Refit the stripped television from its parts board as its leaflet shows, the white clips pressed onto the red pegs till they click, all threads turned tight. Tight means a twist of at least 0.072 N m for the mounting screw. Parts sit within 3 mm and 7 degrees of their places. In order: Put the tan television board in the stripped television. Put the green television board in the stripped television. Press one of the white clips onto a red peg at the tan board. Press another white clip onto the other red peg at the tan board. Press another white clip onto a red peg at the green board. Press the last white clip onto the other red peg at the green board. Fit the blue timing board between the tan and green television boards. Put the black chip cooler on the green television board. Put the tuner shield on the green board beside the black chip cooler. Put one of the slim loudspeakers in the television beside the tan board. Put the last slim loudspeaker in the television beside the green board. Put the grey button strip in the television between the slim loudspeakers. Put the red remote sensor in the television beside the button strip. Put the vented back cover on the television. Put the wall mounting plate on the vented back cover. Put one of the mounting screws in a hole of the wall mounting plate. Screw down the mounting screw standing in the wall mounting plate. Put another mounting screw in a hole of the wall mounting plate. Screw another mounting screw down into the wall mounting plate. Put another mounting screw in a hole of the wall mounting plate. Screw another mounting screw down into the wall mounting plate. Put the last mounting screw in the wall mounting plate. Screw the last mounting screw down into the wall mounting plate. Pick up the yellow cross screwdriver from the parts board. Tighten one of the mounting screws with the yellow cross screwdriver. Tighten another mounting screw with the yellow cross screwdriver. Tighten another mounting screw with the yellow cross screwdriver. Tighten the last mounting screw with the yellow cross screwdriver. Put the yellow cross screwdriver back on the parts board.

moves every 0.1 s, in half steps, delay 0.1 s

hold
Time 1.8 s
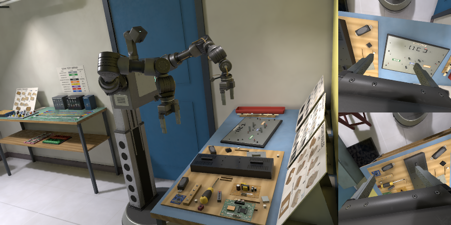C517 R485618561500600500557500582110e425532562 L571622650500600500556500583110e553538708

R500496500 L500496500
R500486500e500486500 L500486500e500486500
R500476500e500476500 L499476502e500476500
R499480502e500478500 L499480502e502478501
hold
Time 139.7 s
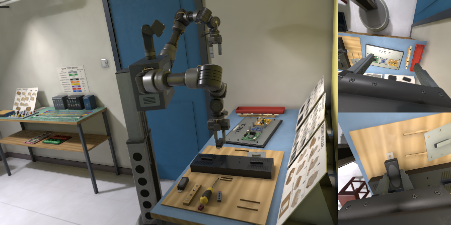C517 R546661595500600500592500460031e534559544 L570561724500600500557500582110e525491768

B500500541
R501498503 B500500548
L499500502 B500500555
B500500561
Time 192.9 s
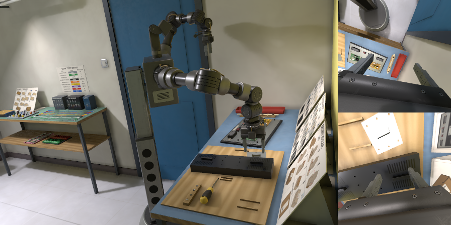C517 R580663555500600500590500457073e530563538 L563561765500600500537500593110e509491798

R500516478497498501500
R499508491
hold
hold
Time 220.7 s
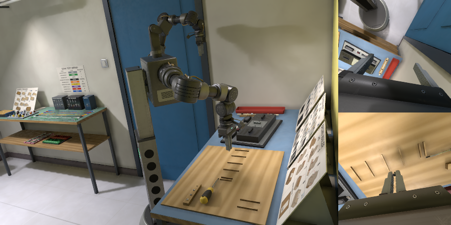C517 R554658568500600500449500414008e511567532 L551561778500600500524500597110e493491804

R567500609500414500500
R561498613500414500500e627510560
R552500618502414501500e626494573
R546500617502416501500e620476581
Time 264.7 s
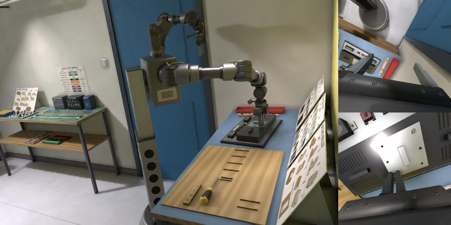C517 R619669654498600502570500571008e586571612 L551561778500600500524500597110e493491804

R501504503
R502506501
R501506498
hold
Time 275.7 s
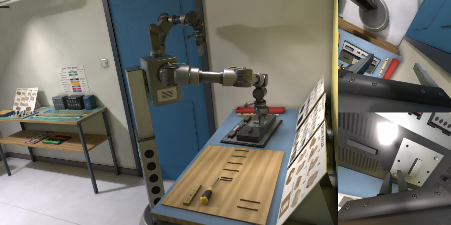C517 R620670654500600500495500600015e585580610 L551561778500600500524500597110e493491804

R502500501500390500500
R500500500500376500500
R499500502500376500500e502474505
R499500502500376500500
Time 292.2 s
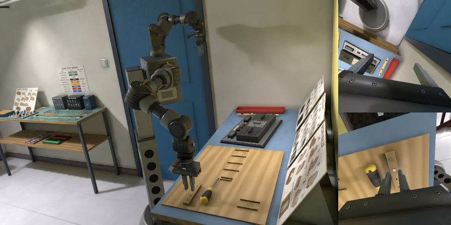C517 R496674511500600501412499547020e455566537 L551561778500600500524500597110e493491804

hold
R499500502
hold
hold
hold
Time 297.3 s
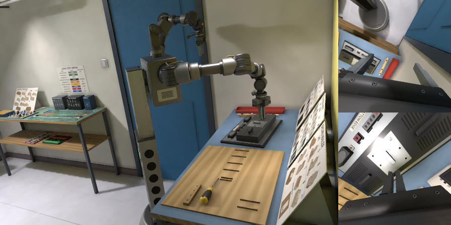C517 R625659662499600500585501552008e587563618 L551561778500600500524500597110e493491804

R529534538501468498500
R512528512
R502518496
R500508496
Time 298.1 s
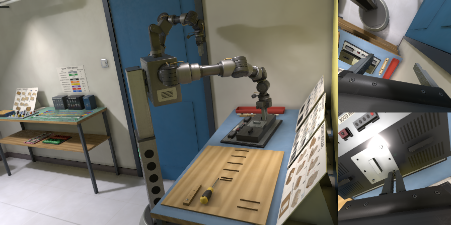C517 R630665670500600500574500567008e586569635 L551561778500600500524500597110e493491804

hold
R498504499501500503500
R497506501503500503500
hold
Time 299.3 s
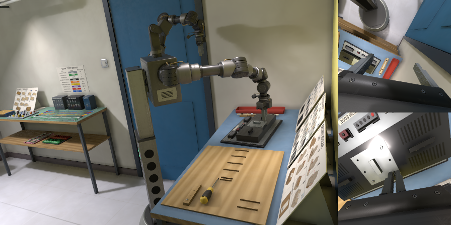C517 R630666670499600501574500567008e586570635 L551561778500600500524500597110e493491804

R498508499
R498508499
R500508500
R500508500
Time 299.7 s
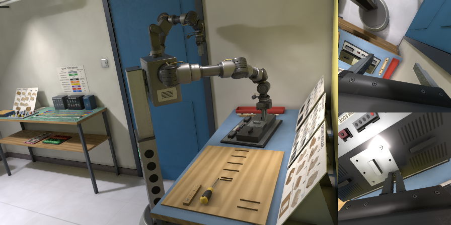C517 R630667670499600501574500567008e586571635 L551561778500600500524500597110e493491804

R500508500
R500508500
R498506499
hold
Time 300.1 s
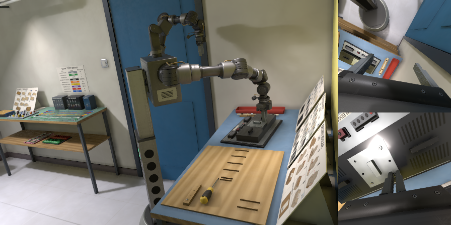C517 R630669670499600501574500567008e586572635 L551561778500600500524500597110e493491804

hold
R499502497498524499500
R501502498496552498500
R501502498496586498500
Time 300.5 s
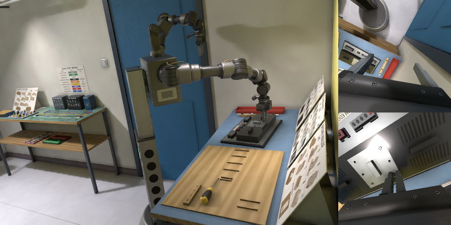C517 R630669670499600501578500563008e586572635 L551561778500600500524500597110e493491804

R501502498498610499500
R501502498500622500500
R499502497500624500500
R499502497500624500500e499516497
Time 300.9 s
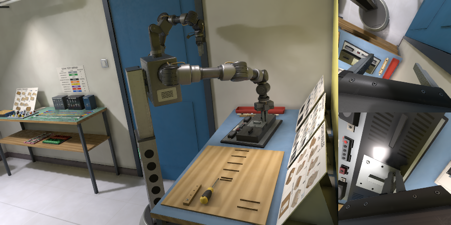C517 R630669670500600500600500498008e586576635 L551561778500600500524500597110e493491804

R499502497500624500500e499506497
R498502499500624500500e499502497
R498502499500626500500
R498502499500624500500e500502500
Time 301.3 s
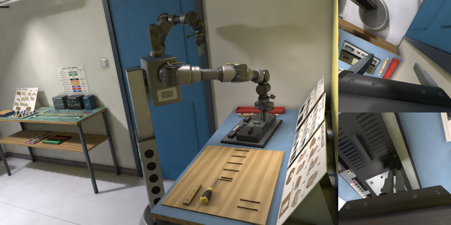C517 R630669670500600500562500422008e586578635 L551561778500600500524500597110e493491804

R498502499499624502500e497496501
R498502499499624502500e497498501
R498502499500622500500e501502498
R497502501500624500500
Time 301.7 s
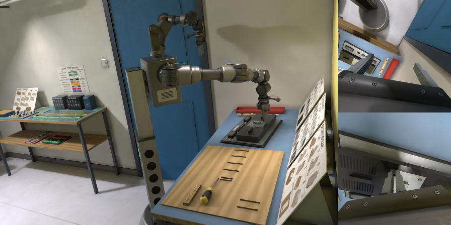C517 R630669670500600500478500402008e586578634 L551561778500600500524500597110e493492803

R497502501500624500500e498502499
R497502501502624501500e503498499
R497502501502622501500
R497502501501624503500e499502502
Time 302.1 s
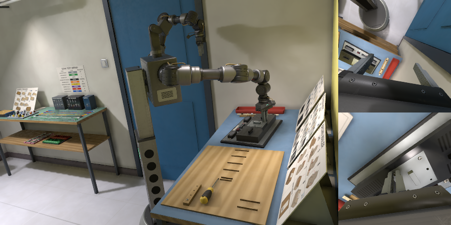C517 R630669669501600500411501454008e586578634 L551561778500600500524500597110e493491804

R499502502501624503500e499498506
R499502502500622500500e502496505
R499502502500622500500e500500500
R500502500500624500500e500502500
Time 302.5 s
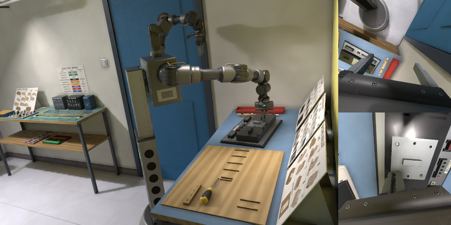C517 R630669669500600500408500539008e586579634 L551561778500600500524500597110e493491804

R500502500500622500500e498504499
R500500500500624500500e498506499
R500500500500620500500
R500500500500600500500
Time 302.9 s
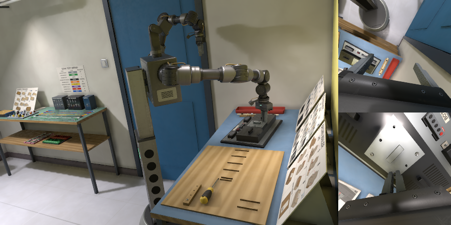C517 R630669670500600500472500596008e585579634 L551561778500600500524500597110e493491804

R500502500500568500510e497506501
R500502500500514500507
R500504500500462500500
R502504501502418501500
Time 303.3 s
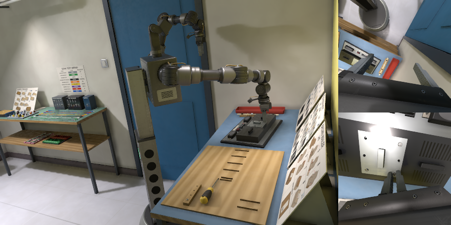C517 R630670670500600499519501598017e585580635 L551561778500600500524500597110e493491804

R502500501502390501500
R500498500501378498500
R498498499501376498500e507472499
R498498499500376500500
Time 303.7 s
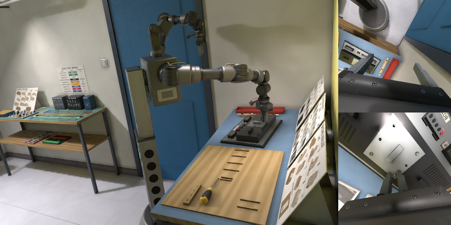C517 R630670670500600500451500587015e586578634 L551561778500600500524500597110e493491804

R500500500500376500500
R500500500500376500500
R501500498500376500500
R500498500500376500500e499484506
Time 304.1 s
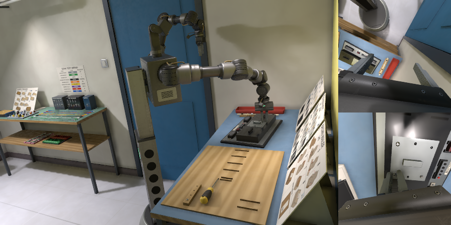C517 R630670670500600500401500516015e586573635 L551561778500600500524500597110e493491804

R500500500500378500500e499500502
R500500500501376498500e503504499
R500500500500376500500e500504500
R500498500500376500500e500500500 Le501500503
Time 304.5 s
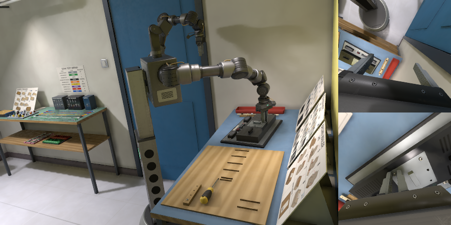C517 R630670670500600500425500434015e586571636 L551561778500600500524500597110e493491804

R498502499500374500500e500502500
R500498500501376498500e503496499
R500502500500376500500e498500504
R500500500500376500500e499500502
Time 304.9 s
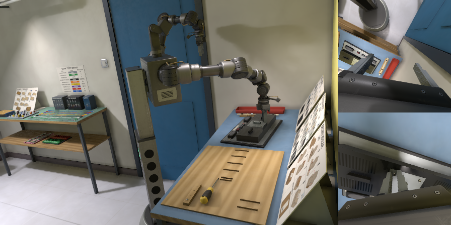C517 R630670670500600500504500400015e586571636 L551561778500600500524500597110e493491804

R500500500500376500500e501500503
R500500500500376500500e500500500
R500498500500376500500e498498499
R498500499500376500500e499500497
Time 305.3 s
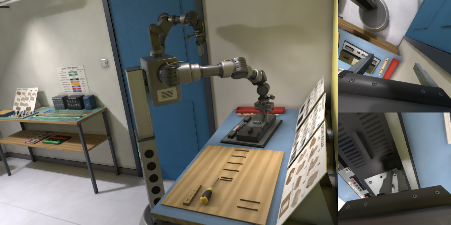C517 R630670670500600500580500441015e586571637 L551561778500600500524500597110e493491804

R500498500500374500500e498498499
R500502500500374500500e498500499
R500500500500378500485
R500500500500400500500
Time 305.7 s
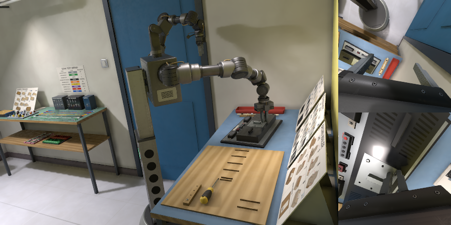C517 R630670670500600499597500525015e586571636 L551561778500600500524500597110e493491804

R500498500500426500500
R498498499500460500500
hold
hold
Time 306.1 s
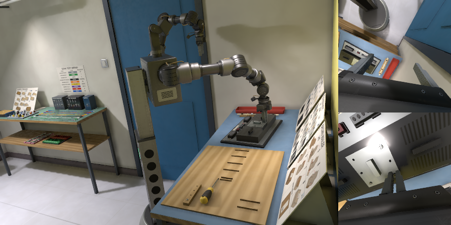C517 R630670670501600500569500572008e586568637 L551561778500600500524500597110e493491804

hold
hold
hold
R498498499499524502500
R498498499502552501500
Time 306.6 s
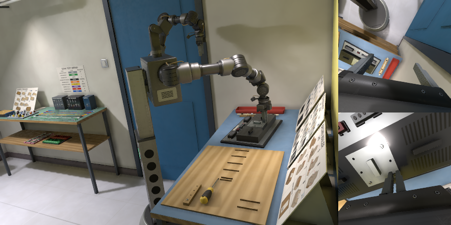C517 R630670670501600500570500572008e586568637 L551561778500600500524500597110e493491804

R498498499500584500500
R498498499500606500500
R498498499500618500500
R500498500500622500500
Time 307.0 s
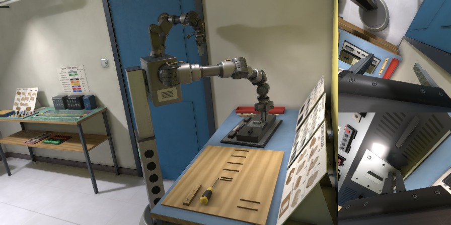C517 R630670670500600499596500527008e586571636 L552561778500600500524500597110e493491804

R500498500500622500500
R500498500500622500500
R498498499500620500500
R498498499500620500500
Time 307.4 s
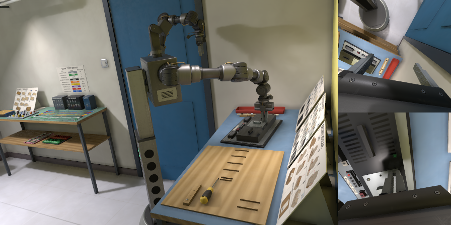C517 R630670670499600500576500435008e586577636 L551561778500600500524500597110e493491804

R498498499500622500500e498510495
R498498499500622500500e498502495
R498498499500620500500e501498498
R498498499500620500500e503498499
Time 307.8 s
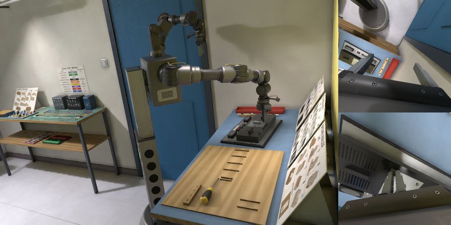C517 R630670670500600500500500400008e585579635 L551561778500600500524500597110e493491804

R498498499500620500500e502498496
R500498500500622500500e502500501
R500498500500622500500e500504500
R500498500500620500500e500502500
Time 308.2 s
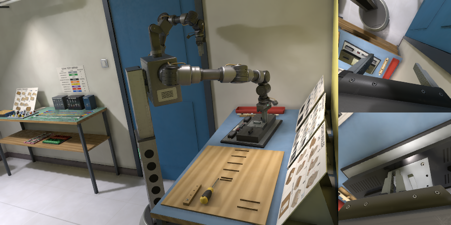C517 R630670670500600501424500435008e585579634 L551561778500600500524500597110e493491804

R498498499500622500500e503496499
R498498499500622500500
R498498499499622502500e499500502
R500498500500622500500e501496503
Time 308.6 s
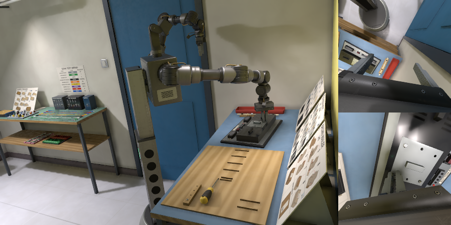C517 R630670670500600500401500517008e585580634 L552561778500600500524500597110e493491804

R500498500500620500500e501496503
R500498500500622500500e499498502
R500498500500622500500
R500498500500618500500e498500499
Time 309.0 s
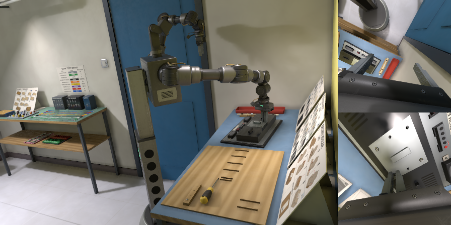C517 R630670670500600500449500586008e585579634 L551561778500600500524500597110e493491804

R500498500500598500500
R500498500500566500510
R500498500500514500507
R500498500500462500500
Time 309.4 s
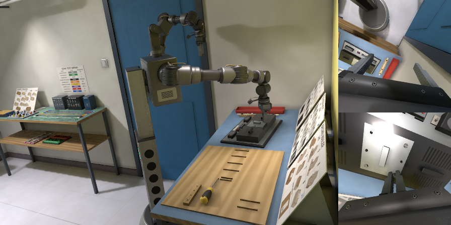C517 R630670670500600500507500600012e585581635 L551561778500600500524500597110e493491804

R498498499500418500500
R497498501500390500500e502476496
R498500499500376500500
R500500500500376500500
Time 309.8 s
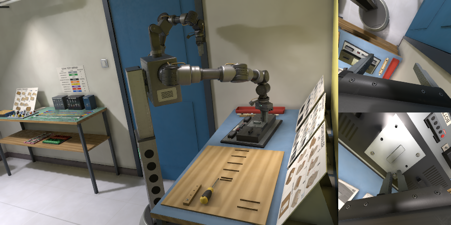C517 R630670670500600500447500585015e586578635 L551561778500600500524500597110e493491804

R500500500500376500500
R500500500500376500500e501472507
R499500497500378500500
R500498500500376500500e500486504
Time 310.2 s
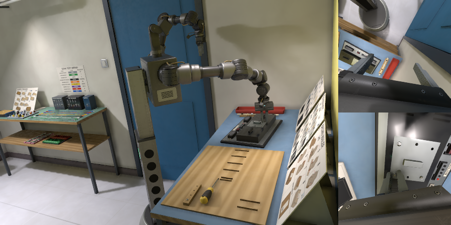C517 R630670670500600500401500512015e586573636 L551561778500600500524500597110e493491804

R500500500500376500500e498500499
R500500500500376500500
R500500500500376500500e498500499
R500498500500376500500e500504500
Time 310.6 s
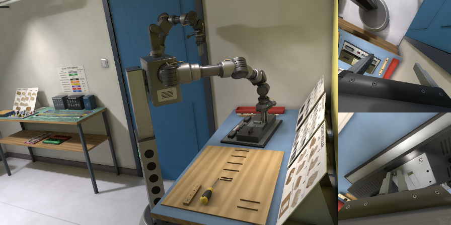C517 R630670670500600500428500431015e586571636 L551561778500600500524500597110e493491804

R498500499500374500500e501504498
R500500500500376500500
R500500500500376500500e499498502
R500498500500376500500e500502500
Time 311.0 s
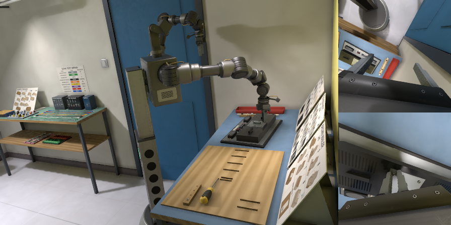C517 R630670670500600500508500400015e586570637 L551561778500600500524500597110e493491804

R499500497500374500500e502504496
R500500500500374500500e500504500
R500500500500376500500e500502500
R500500500500376500500e500500500
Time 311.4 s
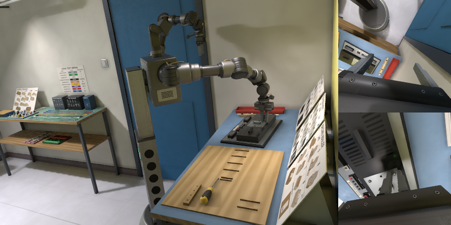C517 R630670670500600499583500444015e586571636 L551561778500600500524500597110e493491804

R500500500500376500500e502498501
R500500500500376500500e502498501
R500500500500376500500
R500498500500378500485
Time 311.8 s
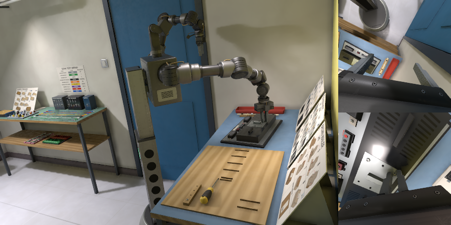C517 R630670670500600499596500530015e586571636 L551561778500600500524500597110e493491804

R500498500500402500500
R500500500500428500500
R498500499499460502500
hold
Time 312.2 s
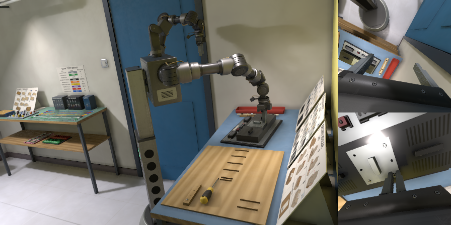C517 R630670670501600500559500581008e586567638 L551561778500600500524500597110e493491804

R498500499500498500500
hold
hold
hold
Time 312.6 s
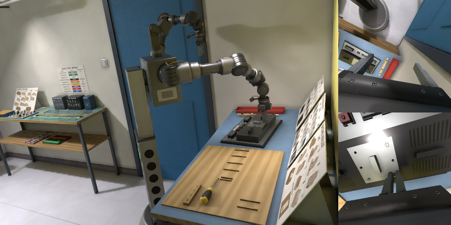C517 R630670670501600500557500582008e586566638 L551561778500600500524500597110e493491804

R498500499500526500500
R500500500500554500500e501522492
R500500500502586501500
R500500500502608501500
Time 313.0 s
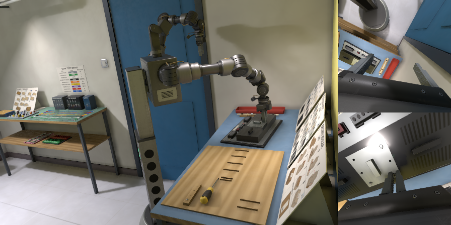C517 R630670670501600499575500566008e586568637 L551561778500600500524500597110e493491804

R498500499502622501500
R498500499500624500500
R498500499500624500500
R498500499500626500500
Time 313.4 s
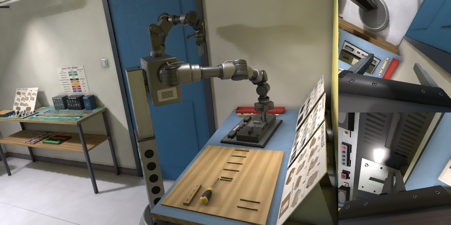C517 R630670670500600500599500486008e586573635 L552561778500600500524500597110e493491804

R498500499500624500500
R498500499500622500500
R498500499502624501500e501512498
R498500499502622501500e503502499
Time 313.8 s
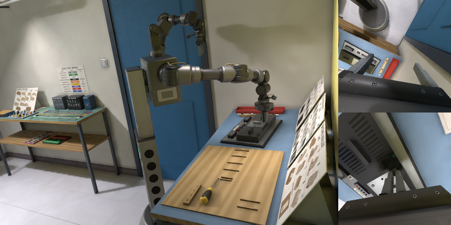C517 R630670670500600500552500415008e585579635 L551561778500600500524500597110e493491804

R498500499500624500500e502498501
R498500499499626502500
R498500499499624502500e498502504
R498500499500624500500e501496498
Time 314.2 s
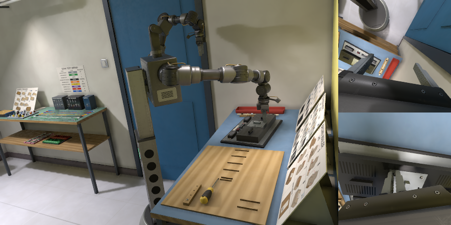C517 R630670670500600500466500406008e585579634 L551561778500600500524500597110e493491804

R498500499500622500500e503496499
R498500499500624500500e501500498
R498500499499624502500e498502504
R500500500499622502500e497502503
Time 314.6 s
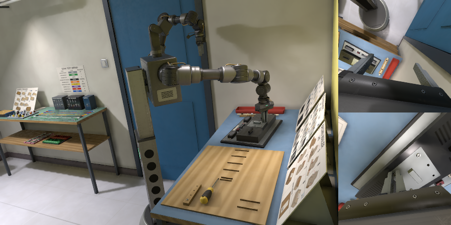C517 R630670670500600500406500466008e585579634 L551561778500600500524500597110e493491804

R500500500500622500500e498502499
R500500500500624500500e498500499
R500498500500624500500e498496499
R500498500500624500500e500500500
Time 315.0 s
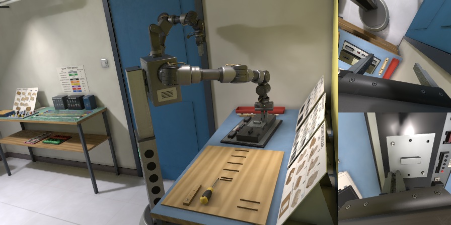C517 R630670670500600500414500551008e585579634 L551561778500600500524500597110e493491804

R500498500500624500500e500500500
R500498500500620500500e499500502
R500498500500598500500
R500498500500568500510
